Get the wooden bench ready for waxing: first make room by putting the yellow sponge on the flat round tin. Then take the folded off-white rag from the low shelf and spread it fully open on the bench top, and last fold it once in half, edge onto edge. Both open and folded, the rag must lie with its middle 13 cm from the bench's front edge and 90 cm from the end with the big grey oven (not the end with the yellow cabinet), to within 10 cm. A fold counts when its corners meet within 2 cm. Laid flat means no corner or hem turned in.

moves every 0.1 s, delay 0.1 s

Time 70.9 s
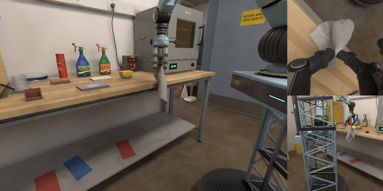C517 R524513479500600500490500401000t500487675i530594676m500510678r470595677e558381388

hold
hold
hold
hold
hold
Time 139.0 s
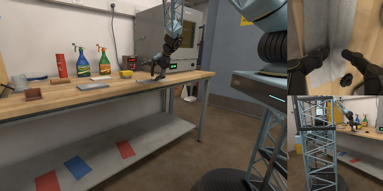C517 R517535498466584542447446565027t500474676i530624657m500524678r470622660e528405379

Rr500503497
hold
hold
R500492500t500497500m500503500
R500483501t500493500m500507500
R500474501t500490500m500510500e516483493
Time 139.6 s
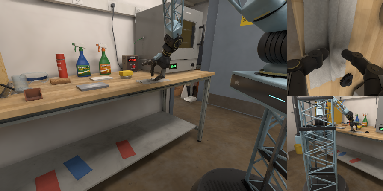C517 R517533498466584542447446565029t500473676i530625657m500525678r470625657e530402379

R499471502500498500500t500488500m500512500e517482493
R497476503498489496500t500488500m500512500e515486504
R497483505496479492500t500487500m500512500e509492517
R496489507494472489500t500487500m500512500e503499524
R495490507494471489500t500487500m500512500e499503526
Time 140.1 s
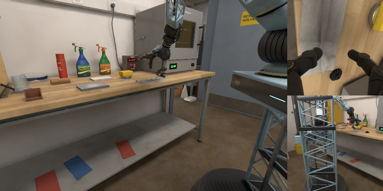C517 R516522500465588533431452555061t500457676i530625657m500541678r470625657e536397382

R495490507494470489500t500487500m500512500e497506526
R494491508494470488500t500487500m500512500
R494491508494470488500t500487500m500512500
R494491507493471489500t500487500m500512500e494512526
R494490507493471489500t500489500m500511500e493514525
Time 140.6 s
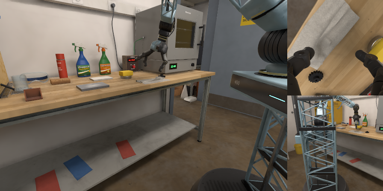C517 R514518502473596510406471518093t500441676i530625657m500557678r470625657e534400392

R493491507494471489500e492515524
R492491507494470489500e492515523
R493491507494471489500e492516522
R493491507494471489500e492517520
R493491506494472489500e492516518
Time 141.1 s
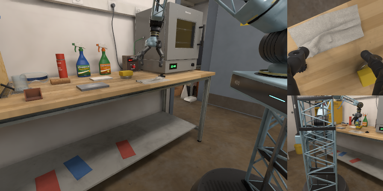C517 R511513505493599490405490470113t500431676i530625657m500568679r470625657e530407404

R494493505495476490500e493514514
R495495504496482493500e494511510
R498497502498490496500
hold
hold
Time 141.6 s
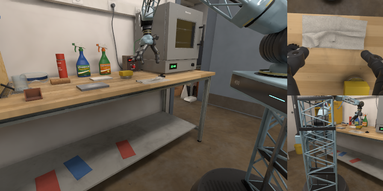C517 R509509507513598484422500437114t500431676i530625657m500568679r470625657e527413410

hold
R498508499502500501500t500504500m500498500
R496518498503500503500t500508500m500494500
R493530497506500505500t500510500m500491500
R493537498508501506500t500500499m500500499e494503487
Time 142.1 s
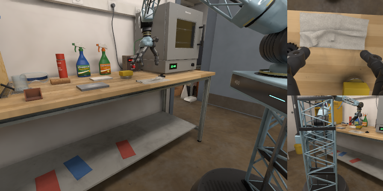C517 R507516507510599488422500437104t500436676i530625657m500563678r470625657e526413408

R492539497509501506500t500503500i500497502m500493500r500497502e492505486
R493537497508500506500t500495500i500501500m500499500r500500501e493504489
R495528499506500505500t500501500m500495500e496502492
R497518499504500504500t500503500i500502499m500497500r500502499
R498508499503500502500t500505500
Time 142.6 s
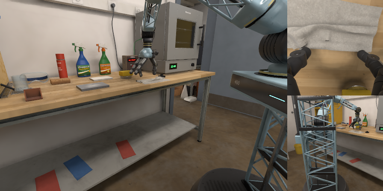C517 R504532506501600498422500438100t500436676i530625656m500559678r470624657e524415404

Rt500505500
R500500500t500505500i500498502m500491500r500498501
Rt500511500i500495504m500480499r500495504
Rt500500499i500499500m500501500r500500499
Rt500499500i500501499r500502498
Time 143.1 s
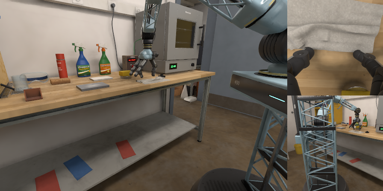C517 R503533506500600500422500438077t500445676i530621660m500545678r470622659e524415403

R500502500
R500508500t500498500
R500512500
R500512500
R500510500
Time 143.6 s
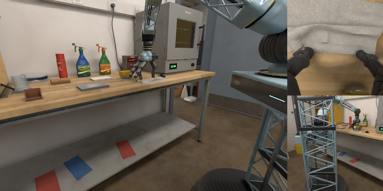C517 R503536506500600500422500438092t500442676i530625657m500557678r470624657e523416404

R500509500
R500506500
hold
R500504499
Rm500499500
hold
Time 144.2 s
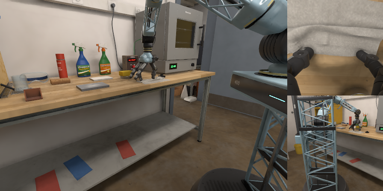C517 R504539506499600500422500438092t500441676i530625657m500557678r470624657e523417405

R500503495
R499503488m500499501e497500490
R499503479e497497483
R498503471e499493477
R499503466m500501501e501491474
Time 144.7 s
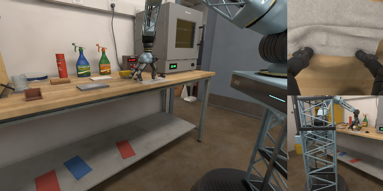C517 R503539501499600500422500438091t500441676i530625657m500555678r470624657e523416402

R499504464e501491473
R498504464m500502501e502491473
R498504464500499499500e502491473
R498504465m500502501e502493474
R498504466m500502501e503493475
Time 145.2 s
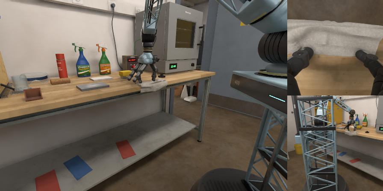C517 R503539484499600500422499437092t500441676i530625657m500556678r470624657e525410389

R499504471m500502501e503495478
R500504477t500501500e501497484
R500504486e499500490
R500504493
hold
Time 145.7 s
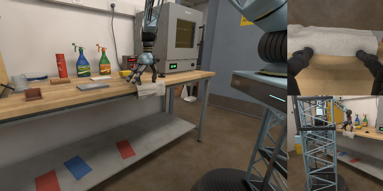C517 R503538473499600500422499437093t500441676i530625657m500557678r470624657e527406379

hold
hold
hold
hold
hold
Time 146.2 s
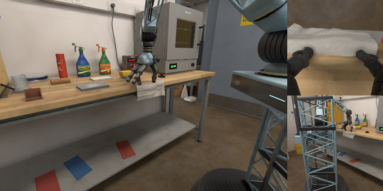C517 R503538473499600500422499437093t500441676i530625657m500557678r470624657e527406379

Rm500501500
hold
hold
Rt500502501
hold
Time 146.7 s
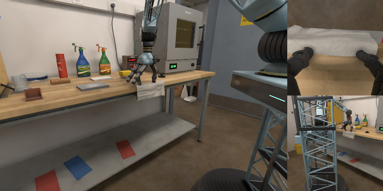C517 R503539473499600500422499437093t500441676i530625657m500557678r470624657e527406379

hold
hold
hold
hold
Rt500501500
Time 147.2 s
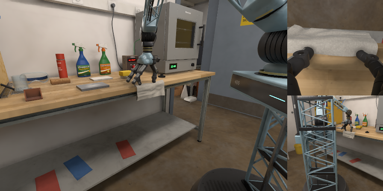C517 R503538473499600501422500437093t500441676i530625657m500557678r470624657e527406379

Rm500500501
hold
hold
Rt500501499
hold
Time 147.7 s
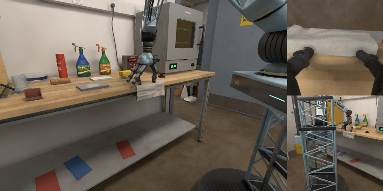C517 R503538473499600500422500437093t500441676i530625657m500557678r470624657e527406379

R496504503
R491504509
R485504517
R481504523
R479504527m500499501e485521517
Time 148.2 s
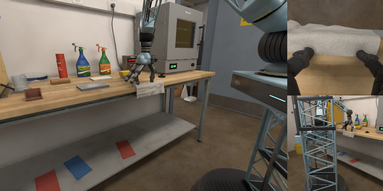C517 R499539477499600500422499437092t500442675i530625657m500558678r470624657e525408382

R478504527e485522517
R478504527t500500501e487522517
R478504526t500499501e488521519
R478504527e489521519
R478504527m500499500e489521520
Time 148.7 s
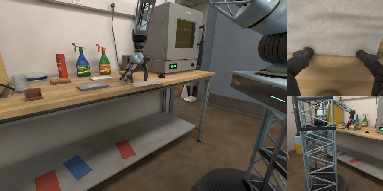C517 R488538490499600499422499437093t500441676i530625657m500557678r470624657e520417391

R478504526t500503500i500499501m500495500r500499502e491521520
R479504526t500506500i500494505m500491500r500495504e492521520
R483504521i500493506m500492500r500493506e494517517
R487504515i500493506m500495500r500492506e495513512
R493504508t500504500i500492506m500497500r500492506
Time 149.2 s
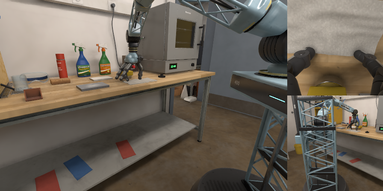C517 R478538503500600500422500437082t500445676i530619662m500550678r470619662e516427402

Rt500504500i500495504r500493505
Ri500499501
Ri500500499r500500501
Ri500503498r500503498
Rt500496502i500503497m500505502r500504497
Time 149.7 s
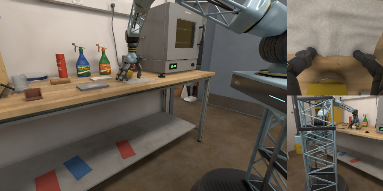C517 R477538504500600500422500437079t500448676i530615665m500550677r470614666e516427403

R499503500t500479504i500507495m500522504r500506495
Rt500465502i500505495m500532503r500509493
R499503499t500464498i500506495m500536499r500508493
R499504498t500469494m500535494
R499504499t500476492i500503497m500528492
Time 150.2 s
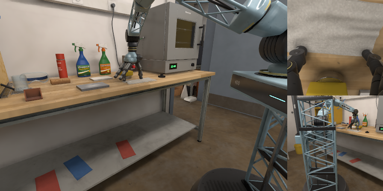C517 R477538504500600500422500437147t500414678i530619662m500585680r470622660e516427403

R500496500t500485493i500505496m500514495
R500487500t500493496i500505496m500500501r500503497
R501477499t500501501i500505496m500494503r500503497
R502469499t500504503i500504496m500493503r500503497e506487495
R506460497497500498500t500505503r500503497e508486498
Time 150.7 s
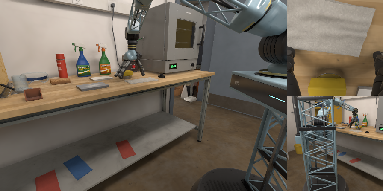C517 R477532504500600501422500437152t500403673i530624658m500594677r470618663e517425402

R511454495494500495500i500502498r500503497e509487504
R515451495492500493500i500504496e511487508
R516452494491500493500e511488510
R514459494492500494500r500506495e509490510
R512466495493500495500i500503497r500506495e507493508
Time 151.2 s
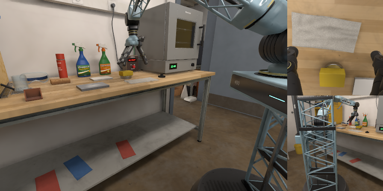C517 R483509501508599490422500437152t500407676i530622660m500591678r470615665e522418403

R509475497495500496500e505496507
R506483498496500497500r500505496e504498506
R503490499r500505496e502500504
Ri500503497r500505496
Rr500504496
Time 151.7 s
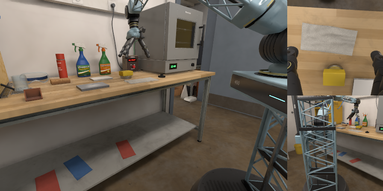C517 R487499499513598484423500437152t500407676i530621660m500591678r470621660e524415406

Rr500503497
Ri500503497
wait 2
Ri500503497
hold
Ri500503497
Ri500503497
Ri500503497
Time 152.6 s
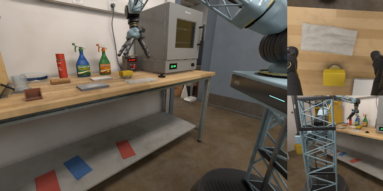C517 R487499499513598484422500437152t500407676i530616664m500591678r470624657e524415406

hold
Ri500505496
hold
hold
Ri500505496
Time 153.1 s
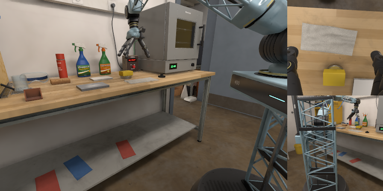C517 R487499499513598484422500437152t500407676i530620661m500591678r470624657e524415406

Ri500505496
hold
hold
Ri500502498
done
